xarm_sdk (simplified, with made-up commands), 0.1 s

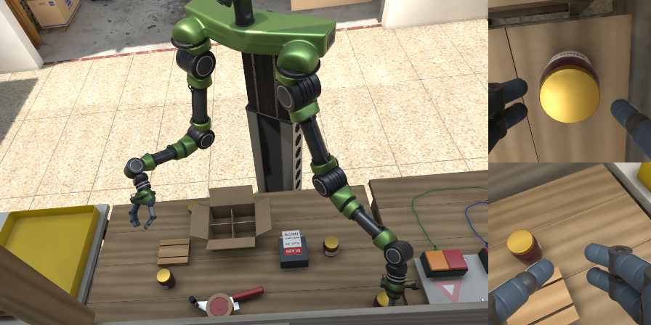R 622 -230 1032, 72 16 -68, 22 -98 0, 26, tips 0 -22 146, 12 21 146, -12 22 147. L 370 728 889, 0 0 -100, 93 37 0, 70, tips 0 44 145, 12 -43 147, -12 -44 147. Base. Camera 955 651 2273, -50 -41 -76, -52 85 -12
right.set_servo_cartesian([621.7, -229.9, 1032.2, 179.7, -47.1, 12.7])
right.set_gripper_position(177)
right.move_thumb(0.0, -22.1, 145.6)
right.move_index(11.5, 21.1, 146.4)
right.move_middle(-11.5, 21.6, 146.7)
left.set_servo_cartesian([369.7, 728.1, 888.9, -179.9, 0.3, 111.6])
left.set_gripper_position(475)
left.move_thumb(0.0, 44.2, 145.4)
left.move_index(11.5, -43.2, 146.6)
left.move_middle(-11.5, -43.5, 146.8)
base.move(0.0, 0.0, 0.0)

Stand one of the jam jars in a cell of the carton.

right.set_servo_cartesian([621.6, -230.0, 1032.2, 179.8, -47.1, 12.6])
right.set_gripper_position(179)
right.move_thumb(0.0, -22.7, 145.2)
right.move_index(11.5, 21.2, 146.3)
right.move_middle(-11.5, 21.7, 146.7)
left.set_servo_cartesian([369.8, 728.7, 870.2, -180.1, 0.1, 112.2])
left.set_gripper_position(479)
left.move_thumb(0.0, 44.4, 145.4)
left.move_index(11.5, -43.3, 146.5)
left.move_middle(-11.5, -43.9, 146.8)
base.move(0.1, 0.0, 0.0)
